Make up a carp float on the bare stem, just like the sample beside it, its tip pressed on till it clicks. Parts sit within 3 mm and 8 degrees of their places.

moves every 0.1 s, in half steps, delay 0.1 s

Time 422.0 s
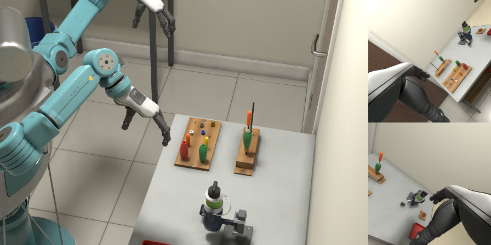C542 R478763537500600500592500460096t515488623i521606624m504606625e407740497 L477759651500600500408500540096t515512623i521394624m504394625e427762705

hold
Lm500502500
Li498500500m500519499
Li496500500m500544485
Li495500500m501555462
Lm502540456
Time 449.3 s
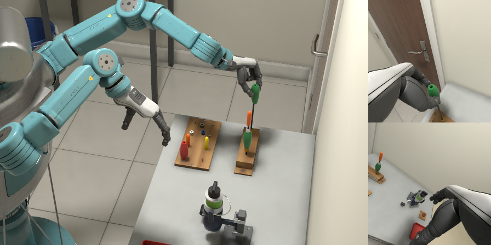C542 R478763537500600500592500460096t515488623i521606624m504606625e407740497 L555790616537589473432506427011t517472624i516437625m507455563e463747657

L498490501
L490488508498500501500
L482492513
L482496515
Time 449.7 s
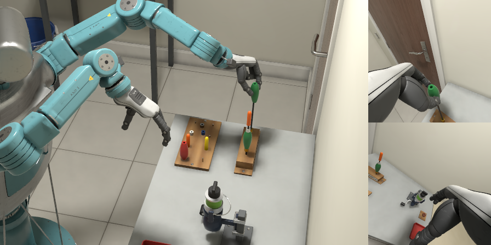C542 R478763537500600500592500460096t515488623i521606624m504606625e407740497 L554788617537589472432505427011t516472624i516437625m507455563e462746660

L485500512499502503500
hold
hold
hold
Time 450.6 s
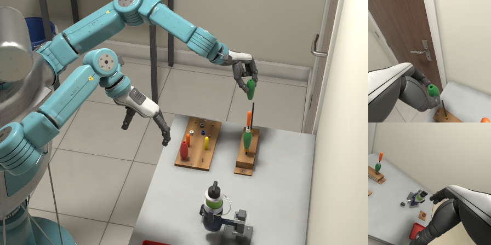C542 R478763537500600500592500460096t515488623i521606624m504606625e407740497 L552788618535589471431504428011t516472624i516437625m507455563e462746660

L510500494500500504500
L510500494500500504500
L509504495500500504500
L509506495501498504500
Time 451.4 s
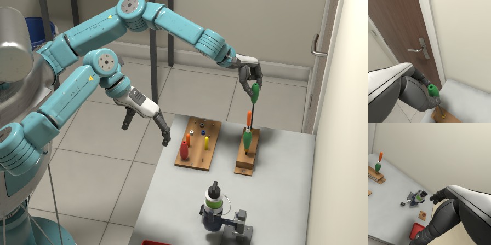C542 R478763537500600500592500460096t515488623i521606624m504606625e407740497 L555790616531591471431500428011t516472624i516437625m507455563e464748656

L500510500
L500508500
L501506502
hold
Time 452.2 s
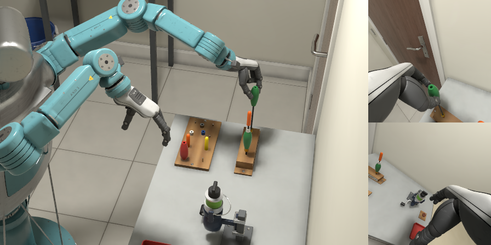C542 R477763537500600500592500460096t515488623i521606624m504606625e407740497 L555793616531591471431500428011t516472624i516437625m507455563e464749656

L500544500
L500560500
L500568500
L499570498
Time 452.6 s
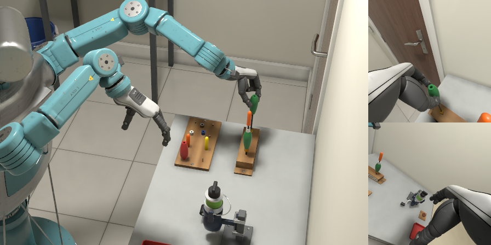C542 R478763537500600500592500460096t515488623i521606624m504606625e407740497 L555805616531591471431500428011t516472624i516437625m507455563e466752657

L499562498
L500550500
L500534500
L500522500
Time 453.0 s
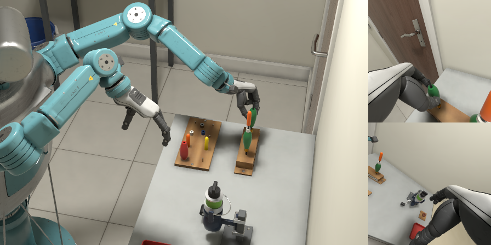C542 R478763537500600500592500460096t515488623i521606624m504606625e407740497 L555815616531591471431500428011t516472624i516437625m507455563e467756656

L500512500
L500506500t500488497i501512496
L498502501t500496499i500504499
L499500503t500501500i500499500
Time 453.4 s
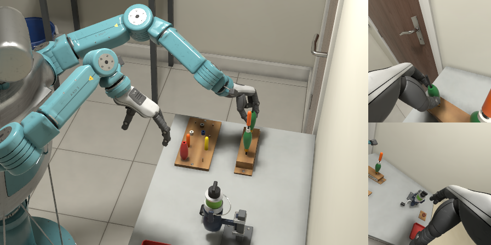C542 R478763537500600500592500460096t515488623i521606624m504606625e407740497 L555817616531591471431500428012t516472624i516437625m507455563e467757656

L499500503t500501500
Lt500502500i500498500
Lt500502500i500498500
Lt500505500i500494500m500501502
Lt500507500i500491500m500501505
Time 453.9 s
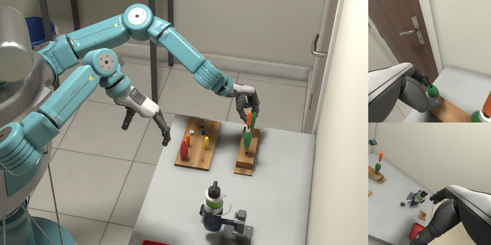C542 R478763537500600500592500460096t515488623i521606624m504606625e407740497 L555817616531591471431500428016t516475625i516434626m507455563e467757656

Lt499505500m500500506
L495496504t499503500m500500506
L487492511m499500506
L472490517m499501505
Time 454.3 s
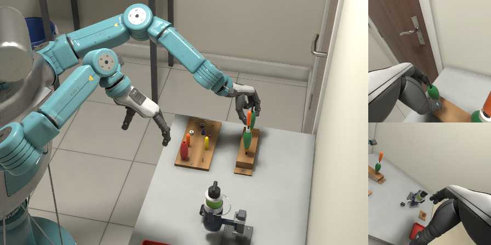C542 R478763537500600500592500460096t515488623i521606624m504606625e407740497 L554817617531591471431500428025t515481625i516426626m507456570e467756658

L455494517t500498500i500501500
L434502517t500494500i500505500
L413512518
L398518518t499495500i499505500e466506569
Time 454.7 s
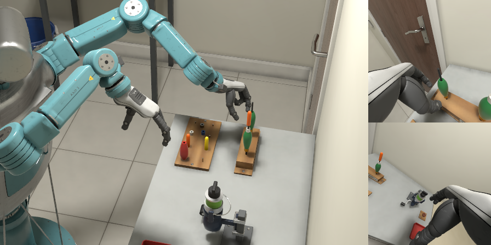C542 R478763537500600500592500460096t515488623i521606624m504606625e407740497 L543816621531591471431501428020t515478625i516428626m506457574e461754669

L392522516t500499500i500501500
L394526513499500503500t500495499i500506499m500500499
L395530512t500498500i500503500m500500501
L406530511t500496499i500505499m501500500
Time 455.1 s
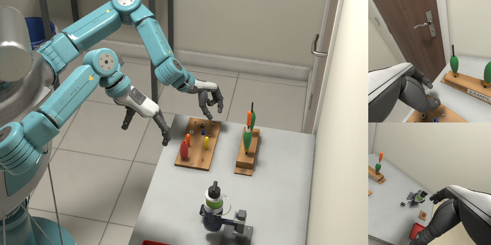C542 R478763537500600500592500460096t515488623i521606624m504606625e407740497 L521821624531591471431500428013t515473624i516433625m506457573e454757682

L419526507t501490498i501510498m500500498
L441524503t500501500i499500500m500500501
L466520500t500503501i499497501m500500501
L485514499
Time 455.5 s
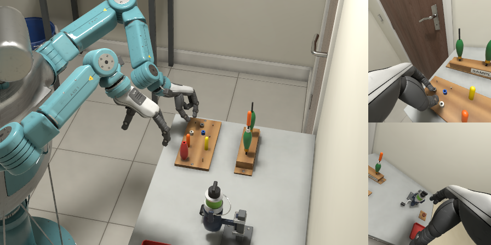C542 R477763537500600500592500460096t515488623i521606624m504606625e407740497 L506826625531591471431500428007t516469624i516437625m506457573e452760686

hold
hold
L502502499
L505512496
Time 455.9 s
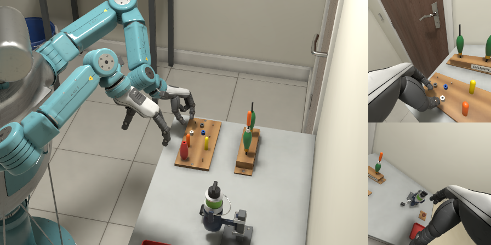C542 R478763537500600500592500460096t515488623i521606624m504606625e407740497 L505828625530591471431500427012t515472624i515434626m506457574e452760686

L508524493
L511536489
L512542487
L513536489499500498500
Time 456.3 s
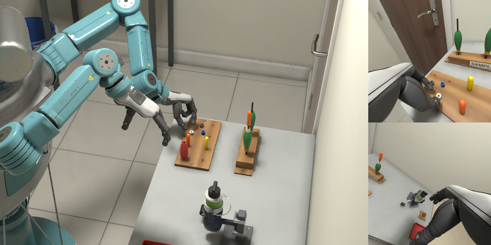C542 R478763537500600500592500460096t515488623i521606624m504606625e407740497 L507834623530591471431500427012t515472624i515434626m506457574e456761681

L510526492
L505514496
L501506497
hold
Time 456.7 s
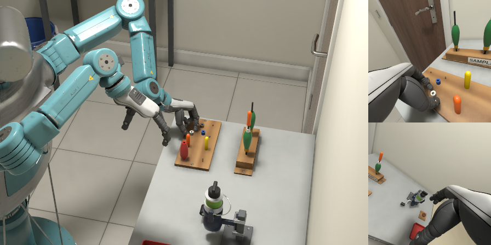C542 R477763537500600500592500460096t515488623i521606624m504606625e407740497 L508838622531591471431500428012t515472624i515434626m506457574e458761679

hold
Lt500497500i500503500
Lt500494500i501505500
Li501506500
Lt499495500i500506500
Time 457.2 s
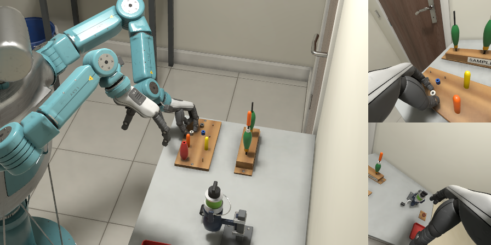C542 R477763537500600500592500460096t515488623i521606624m504606625e407740497 L508838622531591471431500428005t516468625i516439626m506457574e458761679

Lt499495500i500505500
Lt499495500i500506500
Lt499498499i500503499
Lt500494498i501507498m500500498
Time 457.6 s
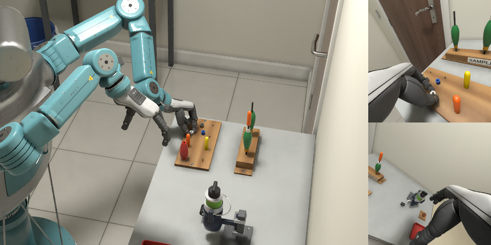C542 R477763537500600500592500460096t515488623i521606624m504606625e407740497 L508838622531591471431500428002t516466625i516442626m506457574e458761679

Lt500493497i501508497m500500497
Lt500491497i501508497m500500497
Lt500493498i501507498m500500497
Lt500495499i501505499m500500497
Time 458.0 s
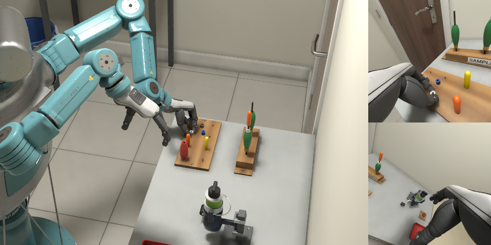C542 R478763537500600500592500460096t515488623i521606624m504606625e407740497 L508838622531591471431500428001t516465624i516442626m507457571e458761679

Lm500500497
L500500500
L500488500i501506498
L500472500
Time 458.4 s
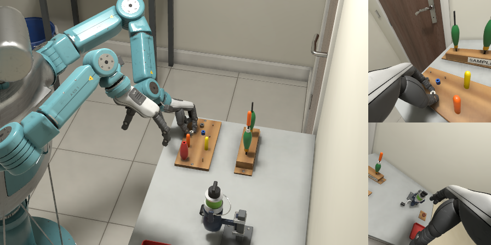C542 R478763537500600500592500460096t515488623i521606624m504606625e407740497 L508837622531591471431500428001t516466625i516442626m507456568e458761679

L504444500
L511422502
L526408505
L540402508e479474512
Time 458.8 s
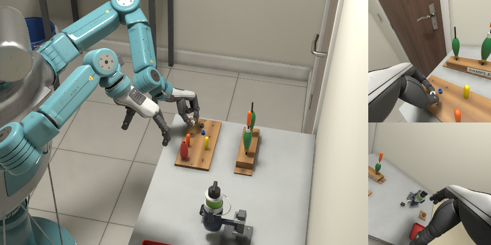C542 R477763537500600500592500460096t515488623i521606624m504606625e407740497 L511822622531591471431500428001t516466625i516443626m507456568e454756682

L555404509e487474501
L566412509e498476488
L579422504e509474473
L590434500
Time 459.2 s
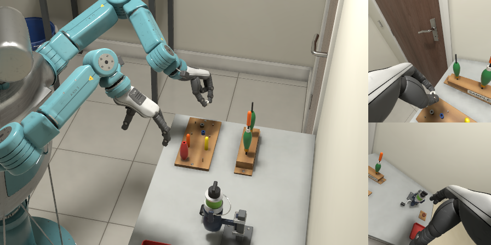C542 R477763537500600500592500460096t515488623i521606624m504606625e407740497 L524804624530591471431500428001t516466625i516443626m507456568e453751681

L598450492
L599468485
L589484481t501493498
L574496480
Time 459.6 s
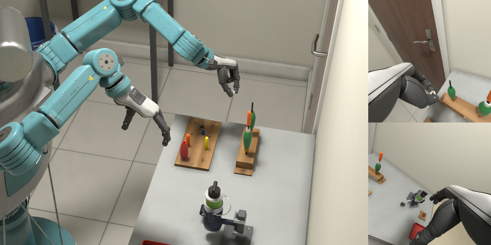C542 R478763537500600500592500460096t515488623i521606624m504606625e407740497 L544796621530591471431499428001t516466625i516443626m507456568e459747668

L552504484t501492498i501507498m500499499
L532506490m500499498
L515504494m500500497
Li501508497m500500498
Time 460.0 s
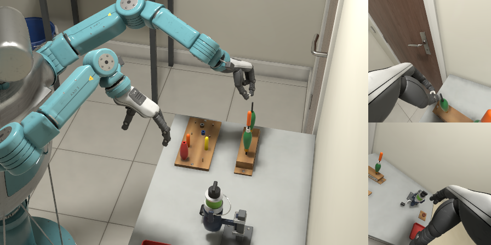C542 R478763537500600500592500460096t515488623i521606624m504606625e407740497 L552796619530591471431500428001t516465625i516442626m507456566e463748661

hold
hold
hold
hold
L504500499
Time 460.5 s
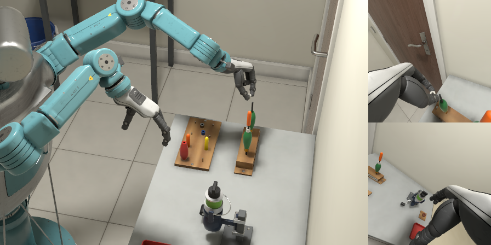C542 R478763537500600500592500460096t515488623i521606624m504606625e407740497 L552796619531591471431500428001t516465625i516443626m507456565e463749661

L507500495
L508500493
L508502493
L508502493
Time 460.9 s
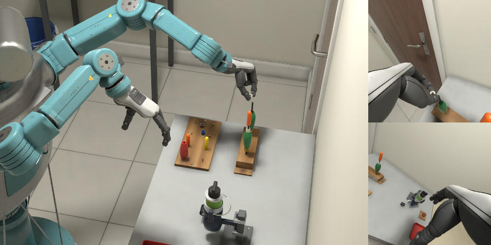C542 R478763537500600500592500460096t515488623i521606624m504606625e407740497 L553796618531591471431500428001t516465625i516443626m507456565e464749659

L508502493
L506502493
L505504496
L503508497
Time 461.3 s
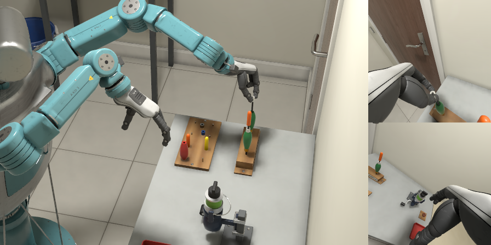C542 R478763537500600500592500460096t515488623i521606624m504606625e407740497 L555797616531591471431500428001t516465625i516443626m507456565e464749657

L501510497
L500510500
L498510501
L498510501
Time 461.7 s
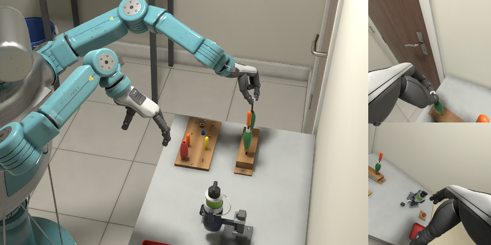C542 R478763537500600500592500460096t515488623i521606624m504606625e407740497 L555799616531591471431500428001t516465625i516443626m507456565e465750657

L500508500
hold
L501502502
hold
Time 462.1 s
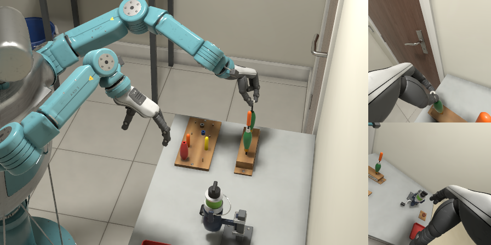C542 R478763537500600500592500460096t515488623i521606624m504606625e407740497 L555800616531591471431500428001t516465625i516443626m507456565e465750657

hold
L501508497
L503518497
L505528496
L505530496
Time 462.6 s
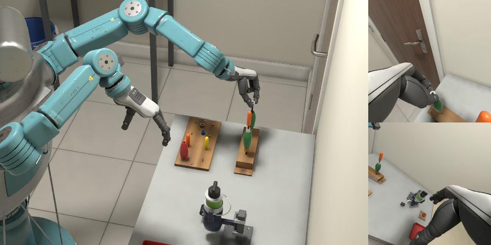C542 R478763537500600500592500460096t515488623i521606624m504606625e407740497 L555803616531591471431500428001t516465625i516443626m507456565e466752656

L503524497
L500516500
L500510500
Lt502494499i501505499m500500499
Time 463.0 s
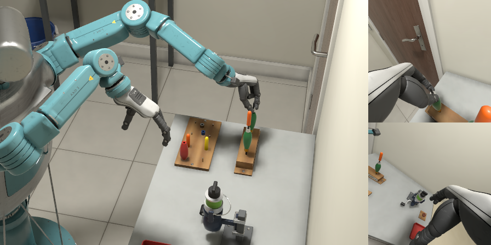C542 R478763537500600500592500460096t515488623i521606624m504606625e407740497 L556807615531591471431500428001t516465625i516443626m507456565e466753656

L500502500t500498500i500502500m500500499
L498500501t500501500i500499500m500500501
Lm500500501
Lt500502499i500498499
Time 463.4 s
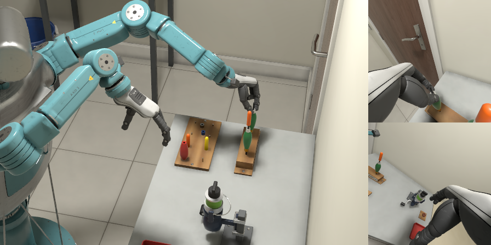C542 R478763537500600500592500460096t515488623i521606624m504606625e407740497 L556808615531591471431500428003t516467625i516441626m507456565e466753656

Lt500502500
Lt500506500i499494500m500500501
Lt499507500i499491500m500502504
Lm500501504
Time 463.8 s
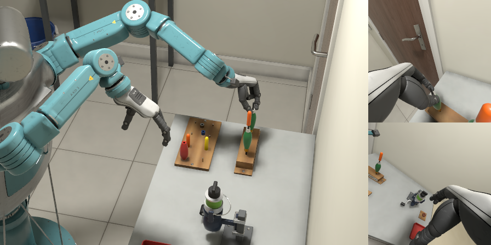C542 R478763537500600500592500460096t515488623i521606624m504606625e407740497 L556808615531591471431500428009t516471625i516437625m507456566e466753656

L493496505
L487492511m500500502
L475492514m500500502
L462496512501502502500m500500502
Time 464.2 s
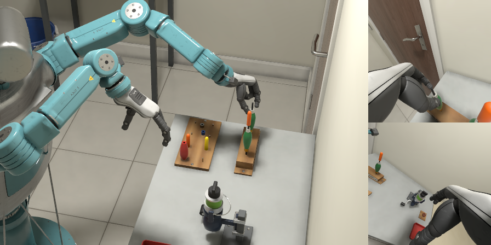C542 R478763537500600500592500460096t515488623i521606624m504606625e407740497 L554807617531591471431500428016t515475625i515432625m507457570e465752659

L438504507501504502500m500500502
L417512502500508500500m499500502e472496560
L404520496500510500500m499500502e471504563
L401526493500510500500e472508556
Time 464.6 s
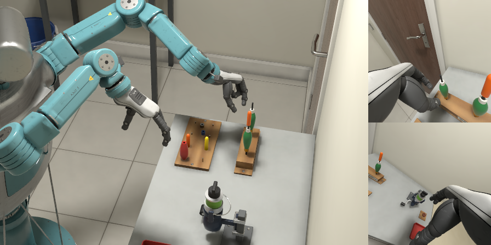C542 R478763537500600500592500460096t515488623i521606624m504606625e407740497 L539808618530591470428500430016t515475625i515431625m506457573e459751671

L400530491501510502500m500499501e475508546
L399534489501510502500e480512538
L403538486501510502500e485514529
L408542484501508502500m500500501
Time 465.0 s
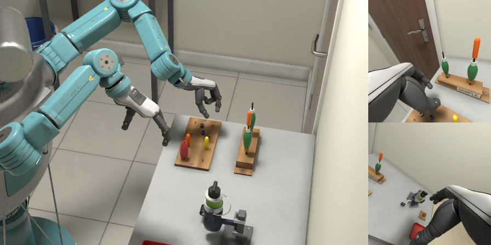C542 R478763537500600500592500460096t515488623i521606624m504606625e407740497 L518814616528591468423501436016t515475625i515431625m506456574e455753679

L423544484501508502500
L440542484501506502500
L463538486499504503500
L485528489
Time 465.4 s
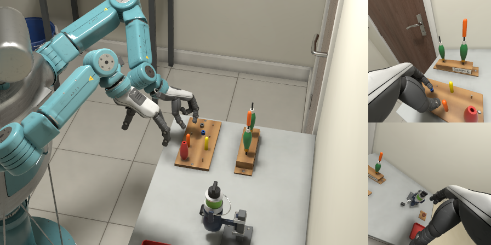C542 R477763537500600500592500460096t515488623i521606624m504606625e407740497 L503823613526591467420501440016t515475625i515431625m506457574e456755679

L496516495500502500500
hold
hold
hold
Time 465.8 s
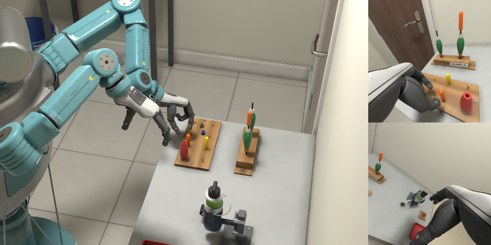C542 R478763537500600500592500460096t515488623i521606624m504606625e407740497 L502826612525591467420500440016t515475625i515431625m506457574e456756679

L507510495
L509522490
L511536485
L513542484
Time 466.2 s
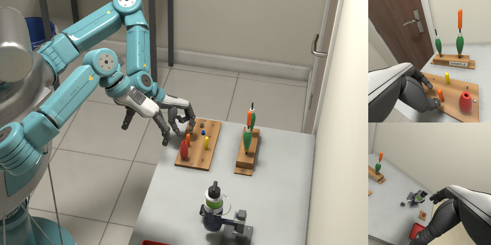C542 R478763537500600500592500460096t515488623i521606624m504606625e407740497 L503829610525591466420500440016t515475625i515431625m506457574e459757675

L510536488
L507526491
L504514494
hold
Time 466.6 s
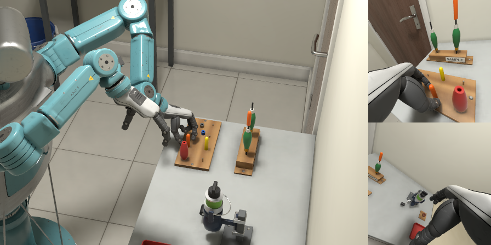C542 R478763537500600500592500460096t515488623i521606624m504606625e407740497 L505836608525591467420500440016t515475625i515431625m506457574e462759671

hold
L500500500t500496500i500503500
Lt500494500i500505500
Li500505500
Lt500495500i500505500
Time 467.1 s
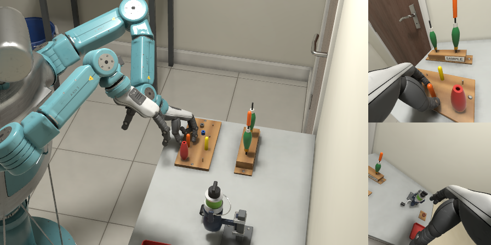C542 R478763537500600500592500460096t515488623i521606624m504606625e407740497 L505836608525591466420500440010t515471625i515434625m506457574e462759671

Lt500495500i500505500
Lt500495500i500505500
Lt500495500i501505500
Lt500495500i501505500
